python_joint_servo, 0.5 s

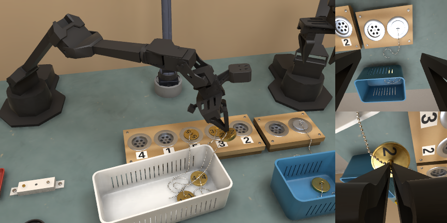R joints 61 45 40 4 63 -23, 368 116 146, 20 49 -85, -98 15 -14, 1. L joints 26 -27 109 1 95 22, 257 368 260, 3 -4 -100, 7 100 -4, 66. Camera 912 -71 667, -76 6 -64, 8 100 0
right.servo_j([1.067, 0.794, 0.700, 0.074, 1.093, -0.403])
right.gripper.move(0.001)
left.servo_j([0.458, -0.474, 1.907, 0.024, 1.664, 0.390])
left.gripper.move(0.066)

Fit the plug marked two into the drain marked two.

right.servo_j([1.245, 0.877, 0.676, -0.007, 1.001, -0.011])
right.gripper.move(0.000)
